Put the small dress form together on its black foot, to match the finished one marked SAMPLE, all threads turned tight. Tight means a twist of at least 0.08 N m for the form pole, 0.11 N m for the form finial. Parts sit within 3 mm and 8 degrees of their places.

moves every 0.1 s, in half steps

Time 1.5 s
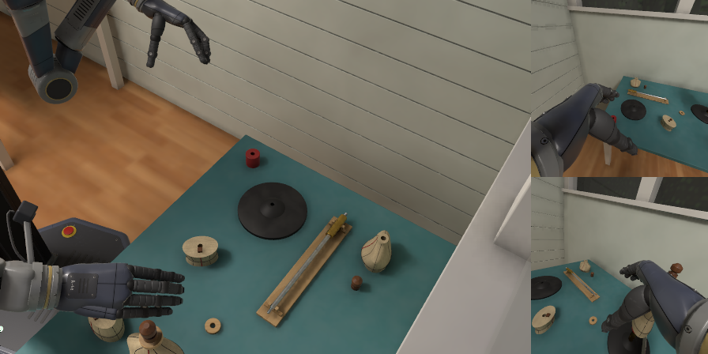C550 R455682351543583536590461482096t515488623i521606624m504606625r487607622l472604602e359692376 L453674481508573432401513502096t515512623i521394624m504394625r487393622l472396602e376696491

R498498501 L498500501
hold
Li501500500r500511501l500502501
L498498501i502500500m501500500r500542494l502524507
Li502500500m502500500r502563467l506554496
Lr503551448l507561468
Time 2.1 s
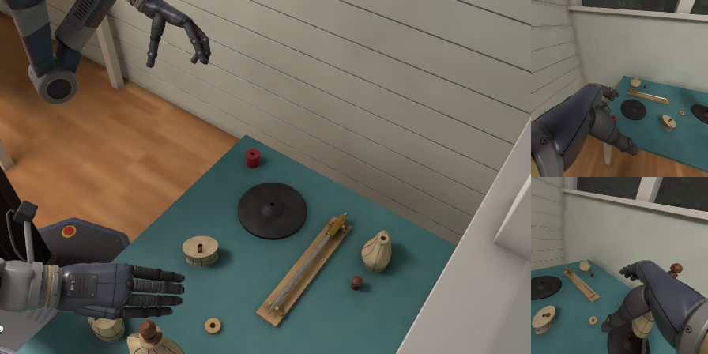C550 R455682351543583536590461482096t515488623i521606624m504606625r487607622l472604602e359692376 L453674481508573432401513502096t515512623i523395624m505394625r488437614l474423609e376696491

Ll505539455
Ll501511465
Ll500499484
Lr500499495l500499494
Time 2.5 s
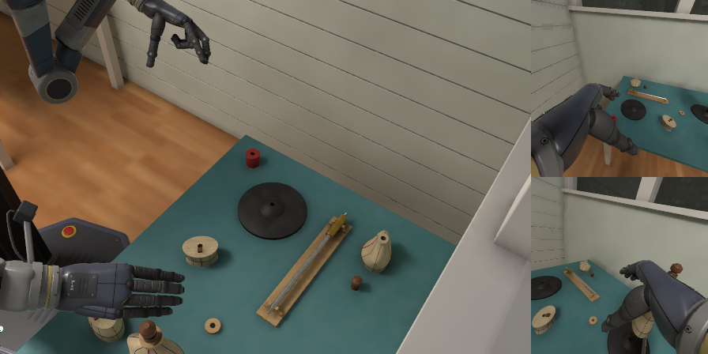C550 R455682351543583536590461482096t515488623i521606624m504606625r487607622l472604602e359692376 L453674481508573432401513502096t515512623i523394624m506394625r490461571l478461563e376696491

Ll501500497
Ri501500500r500489501l500498501
Ri502500500m501500500r500458494l502476507 Lr500500499
Ri502500500m502500500r502437467l506446496
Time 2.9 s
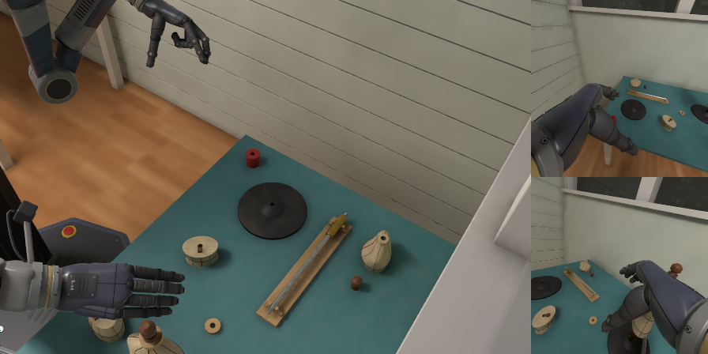C550 R455682351543583536590461482096t515488623i522605624m504606625r487590622l472598605e359692376 L453674481508573432401513502096t515512623i523394624m506394625r490460566l479461560e376696491

Rm502500500r503449447l507439468
Rr502477457l505461455
Rl501489465
Rr500500496l500501484
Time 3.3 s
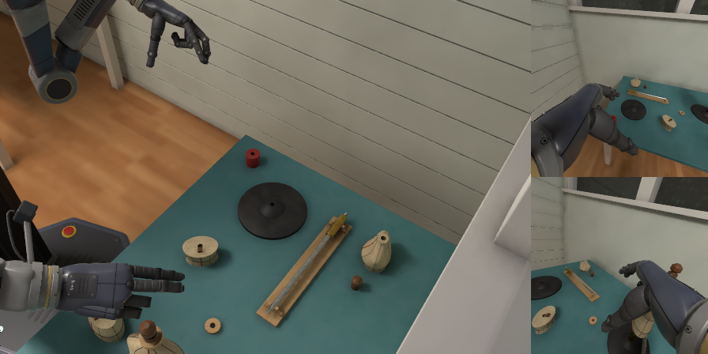C550 R455682351543583536590461482096t515488623i523606624m506606625r490540572l479537570e359692376 L453674481508573432401513502096t515512623i523394624m506394625r490460566l479461560e376696491

Rt500501500i501498501m500499500r500500495 Lt500499500i501502501m500501500
R488496501501500504500t500509501i500488501m500491500l501500497 L502506485504500499500t500491501i500512501m500509500
R473490502502502514500t500511501i500486501m500488500 L512514461510500499500t500488501i500514501m500512500
R457484502502504522500t500514501i500488500m500488500 L520524434518500499500t500486501i500512500m500512500
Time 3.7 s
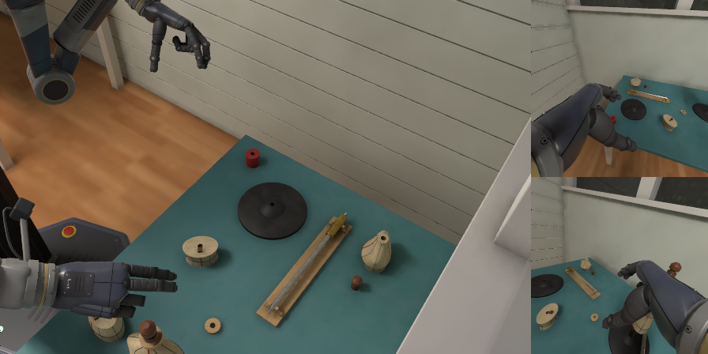C550 R452681351539584537592465481086t515495624i523594626m506598625r490540567l479539560e360692375 L454675477508576435401513503086t515504624i523406626m506402625r490460566l479461560e374696490

R445480504505504530500t500503501i500502500m500499500l500500499 L529530412525502499500t500489500i500510499m500512500
R438478503506504534500t500512501i500496500m500494500r500501498l500500498 L531534401527502500500t500489500i500511500m500512500
R437478504506502536500t500503500i500498500m500496500r500501500l500500499 L533536401527500500500t500487500i500512500m500512500
R445480504505502530500t500509500i500495500m500495500r500500499 L533538401527500498500t500487500i500512500m500512500
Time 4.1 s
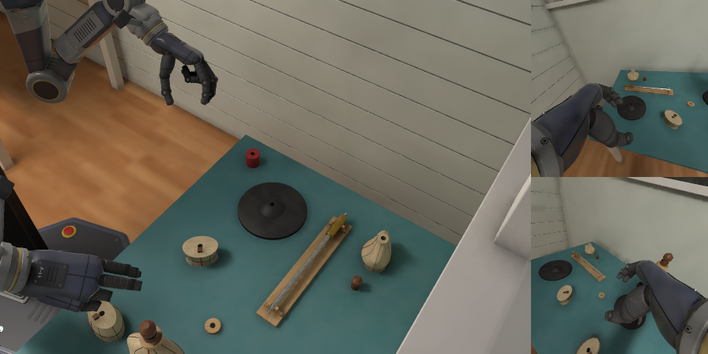C550 R439677352520590539597488478069t515507625i523590626m506591625r490540565l479539559e363690371 L461683457507587451401511506057t515490624i523419625m506417625r490460566l479461560e375696492

R459484502505502524500t501521498i500490500m500489499r500500497l500501498 L533538399527500498500t500489500i500512500m500512500
R475490501503500516500t500503500i500498500m500496500r501500500l500500501 L531538399527500498500t500491500i500510500m500512500
R490496501t500492499i500503499m500502500r500500501 L533538399529500498500t500492500i500505500m500505500
L533538399529500498500t500497500i500503500m500505500
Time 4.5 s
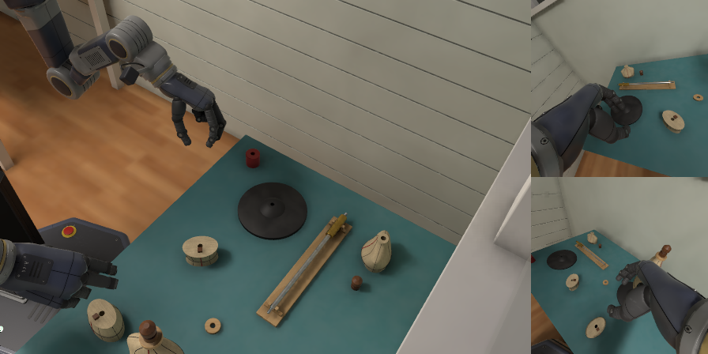C550 R433675352510591541597500476059t515513625i523586626m506586625r491540565l478539559e365688367 L468692436507595470401510509031t515477625i523432625m506430625r490460566l479461560e390694494

Ri500503500 L533536401527502498500t500497500
L531536401527502498500t500497499i500503499m500503499r500500499l500500499
L531538401527500498500t501489498i500506499m500506498r500500497l500500498e591456448
L527532415523500500500t500499500i500499500m501500500r499500500l500499500
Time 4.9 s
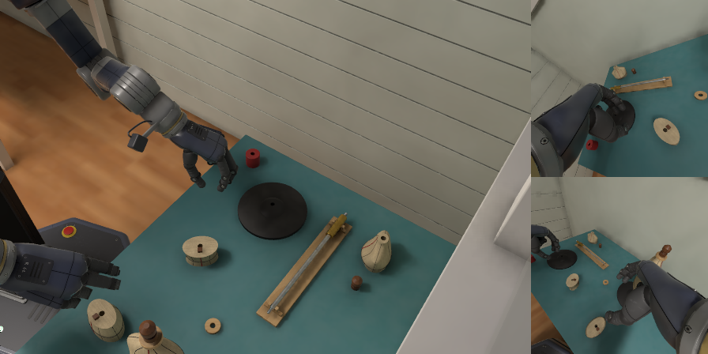C550 R433675352510591541597500477070t515505624i523589626m506589625r490540566l478539560e365688367 L475701414508599491401509513022t515472624i523435625m506434624r490460565l479461559e411687485

L521524437516500499500i500498501r500500501l500500501
R497498503 L512514463508500500500m500497501l500500501
hold
hold
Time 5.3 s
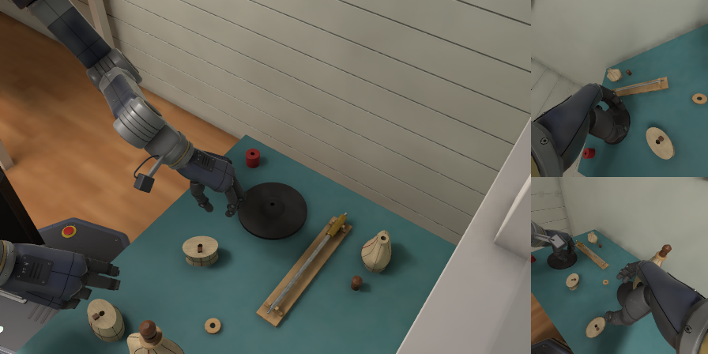C550 R433675352510591541597500477070t515505624i523589626m506589625r490540566l478539560e365688368 L479705405508600499401508513026t515473624i523433626m506433625r490460566l479461560e418682478

hold
hold
L498500501
hold
R499498504
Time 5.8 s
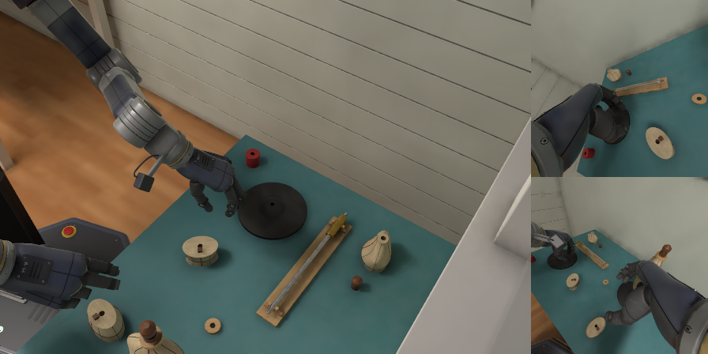C550 R433675352510591541597500477070t515505624i523589626m506589625r490540566l478539560e365688368 L478705405508600499401508513026t515474624i523433626m506433625r490460566l479461560e417682478

hold
hold
hold
B501503498
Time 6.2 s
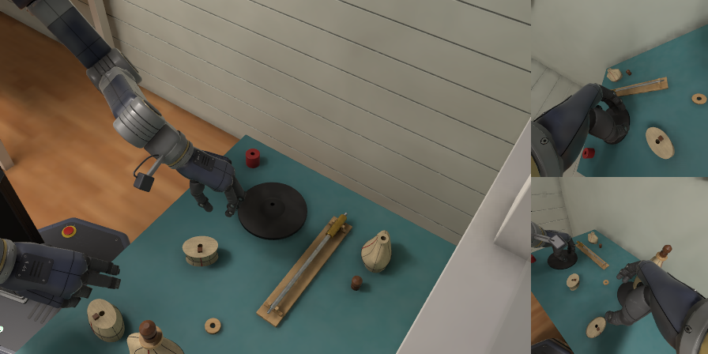C550 R433675353510591541597500477070t515505624i523589626m506589625r490540566l478539560e365688368 L478705405508600499401508513026t515474624i523433626m506433625r490460566l479461560e417682478

B502509494
B504518488
B506528481
R500496508 B508537475
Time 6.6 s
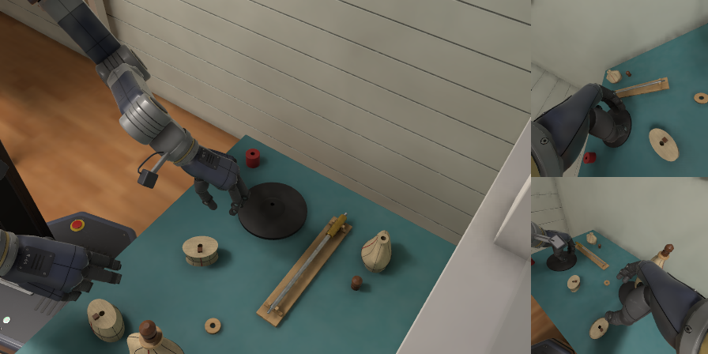C550 R433675356512591541596500472070t515505624i523589626m506589625r490540566l478539560e366688373 L481705407508600498402508518026t515474624i523433626m506433625r490460566l479461560e422682482

B509544471
B511550466
B513556462
B515560459
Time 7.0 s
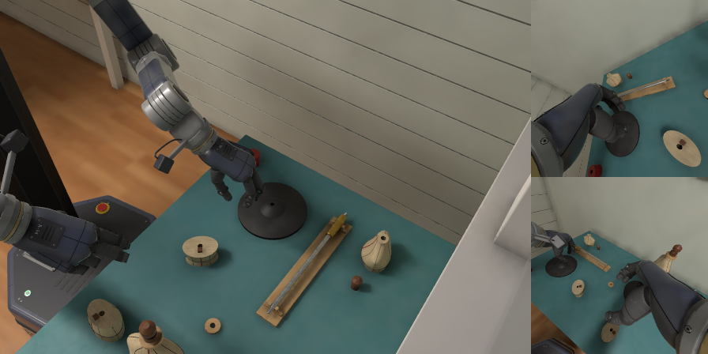C550 R435675367516591539593500462070t515505624i523589626m506589625r490540566l478539560e370688390 L489705412508600498404508528026t515474624i523433626m506433625r490460566l479461560e437682492

B515563457
B516566455
B516567454
B516567454
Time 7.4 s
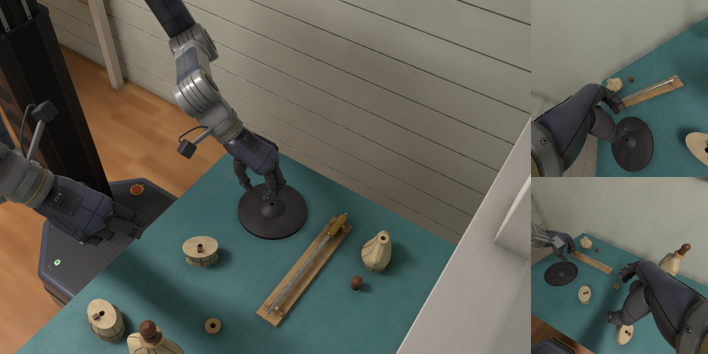C550 R440675379521591536587500450070t515505624i523589626m506589625r490540566l478539560e379688410 L499705417507600496409508541026t515474624i523433626m506433625r490460566l479461560e459682502

B515565456
B514561458
B513557461
L497498500 B512552465
